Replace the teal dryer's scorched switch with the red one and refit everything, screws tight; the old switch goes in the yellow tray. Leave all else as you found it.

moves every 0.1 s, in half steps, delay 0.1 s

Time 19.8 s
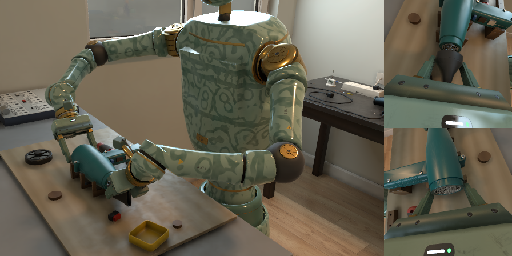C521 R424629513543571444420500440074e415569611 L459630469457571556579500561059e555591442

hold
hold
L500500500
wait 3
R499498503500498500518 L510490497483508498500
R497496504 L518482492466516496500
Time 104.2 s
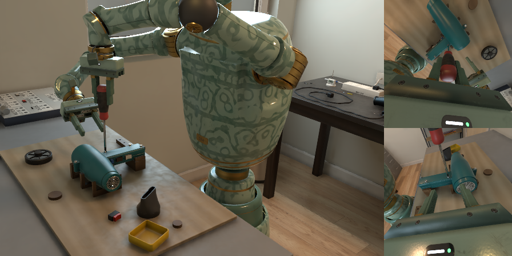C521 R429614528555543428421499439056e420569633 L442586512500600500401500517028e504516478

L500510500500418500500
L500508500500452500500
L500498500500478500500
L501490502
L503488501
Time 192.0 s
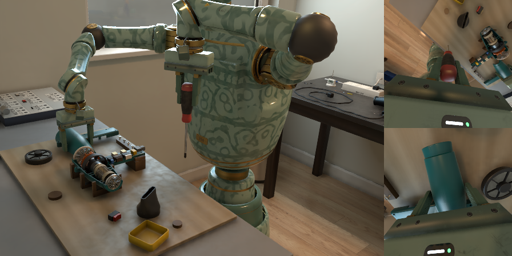C521 R411637545500600500421500438079e414555612 L500573481501600501408500538028e558523438

R502512499
hold
R501500502500500500515
hold
hold
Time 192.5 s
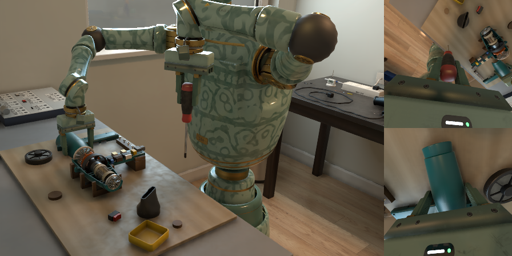C521 R411639545500600500421500438081e414556612 L501573481501600501408500538028e558523438

hold
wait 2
R502456499
R507414496500500500460
R536412475500500500460
R567432453500500500460
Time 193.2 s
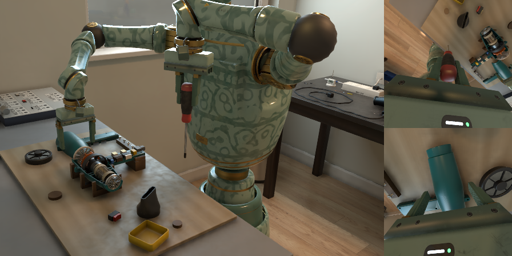C521 R411631545500600500421500438094e414552613 L500573481501600501408500538028e558523438

R583452435
R586470429
R587486426
R584498425500500500460
R573504434500500500468
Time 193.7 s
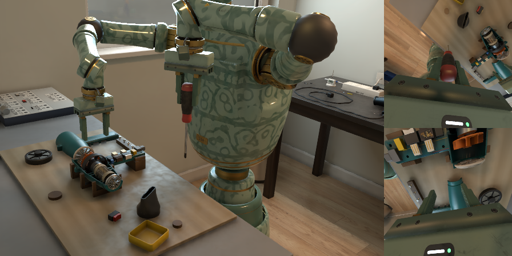C521 R432619528500600500421500438054e414547596 L500573481501600500408500538028e558523438

R557504447
R539504464
R527502478
R513500490
hold
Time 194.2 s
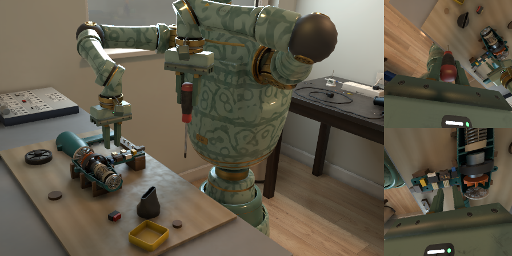C521 R446620515499600501421500438022e418549579 L500573481501600500408500538028e558523438

hold
hold
hold
R502518499
R502534499499500498500
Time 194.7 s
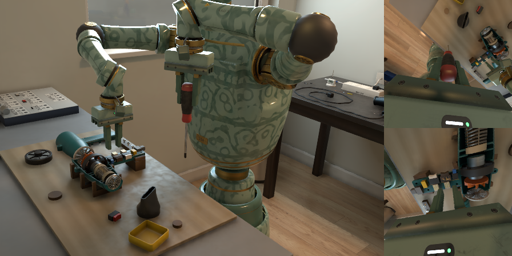C521 R446620515500600500421500438022e418549579 L500573481501600501408500538028e558523438

R502534499
R500522500
R501510502
hold
hold
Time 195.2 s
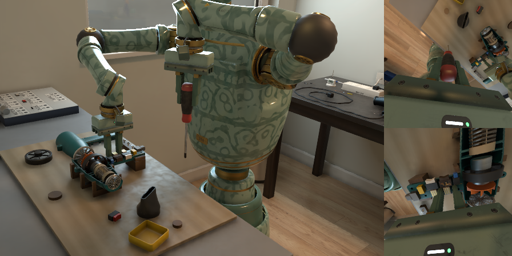C521 R447627514500600500421500438022e418553578 L500573481501600501408500538028e558523438

R500498500498500501488
hold
hold
R500500500500500500496
R500498500500500500496
R500494500500500500504
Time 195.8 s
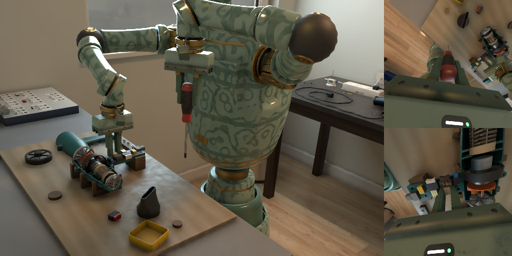C521 R447627514500600500421500438014e418553578 L501573481501600501408500538028e558523438

R500486500
R500476500
R500472500
R501482502
hold
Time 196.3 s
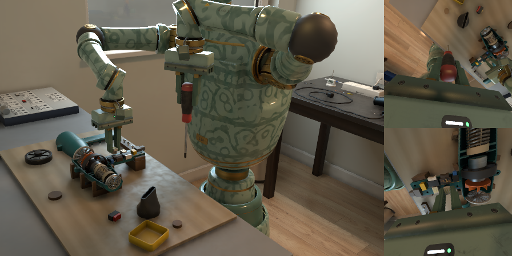C521 R447622514500600499421500438014e418551579 L500573481501600501408500538028e558523438

hold
hold
hold
R494498515
R484500529
R476506543
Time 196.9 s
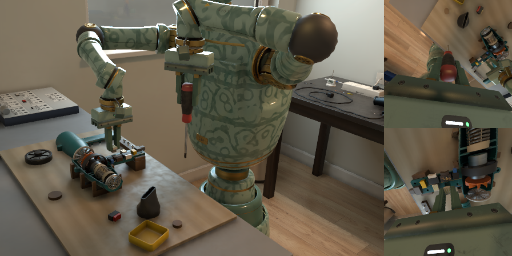C521 R446622516500600499421500438014e418550580 L501573481501600501408500538028e558523438

R472514552
R476532548
R483546535
R488548520
R496542509
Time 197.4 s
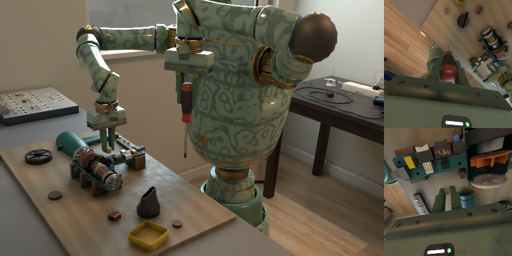C521 R440630527500600500421500438014e415553592 L500573481501600501408500538028e558523438

R499532503
R499520503
R501514502
R500512500
hold
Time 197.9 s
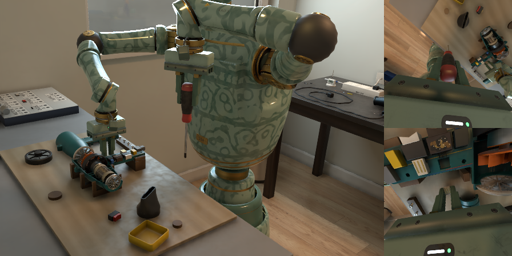C521 R439637528500600500421500438014e415558592 L500573481501600500408500538028e558523438

R500500500500500500511
hold
R503500501
hold
hold
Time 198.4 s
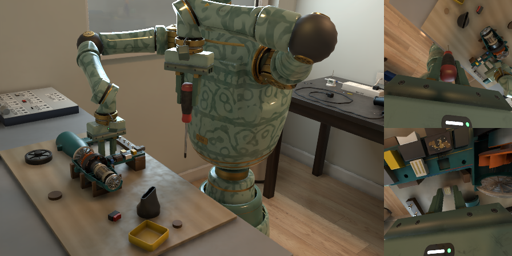C521 R439638528500600500421500438025e415558592 L500573481501600501408500538028e558523438

hold
R500472500
R500444500500496500516
R506432494500472500500
R512438489500444500500
R514452480501430502500
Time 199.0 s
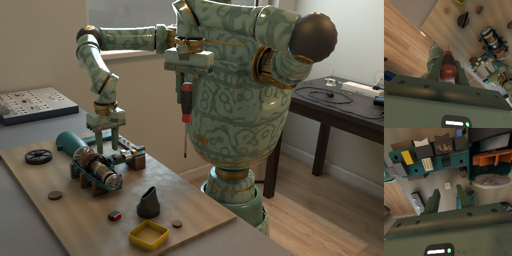C521 R439628528500600499427500432041e414552592 L500573482501600500408500538028e558523438

R516468475501428502500
R518482474502428499500
R518488471502430499500
R519492469500430500500
R521496468500428500500
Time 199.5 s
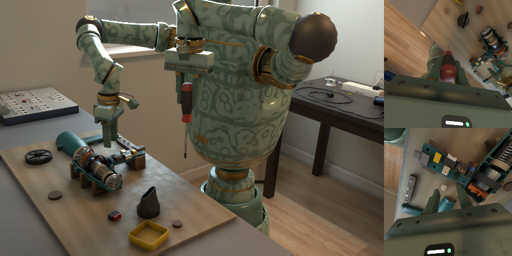C521 R444620521500600500485500401041e417544584 L500573481501600500408500538028e558523438

R521498468500430500500
R520500470500432500500
R516500475500440500500
R513500479500454500500
R510500485500468500500
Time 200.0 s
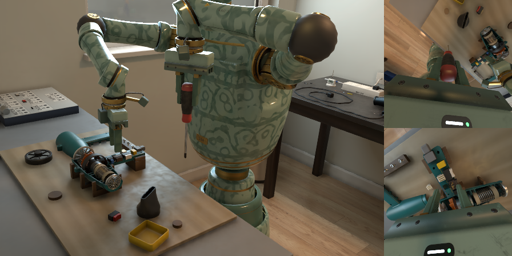C521 R449620512500600500547500412041e421541575 L500573481501600500408500538028e558523438

R507500492498478501500
R503498496
R502498499500498500500
hold
hold
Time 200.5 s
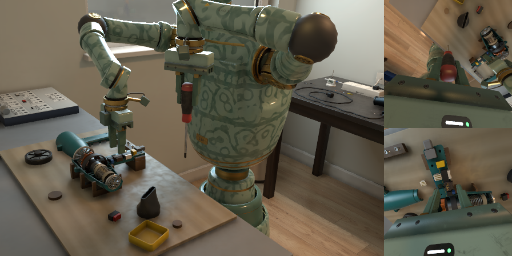C521 R450620510500600500561500421041e422541572 L500573481501600501408500538028e558523438

hold
R501518502
R501536502
R503534501
R500522500
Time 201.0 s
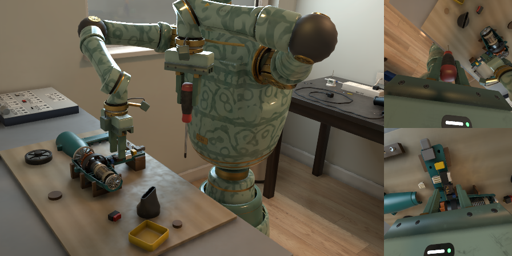C521 R450625510500600500561500421041e422543571 L500573481501600501408500538028e558523438

R500510500
hold
hold
R501498502500500500485
hold
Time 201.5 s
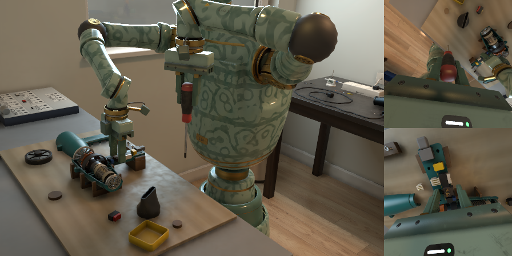C521 R450627510500600500561500421040e422545571 L500573481501600501408500538028e558523438

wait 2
R500498500500500500495
R500494500
R500486500
R501472502
R503462501
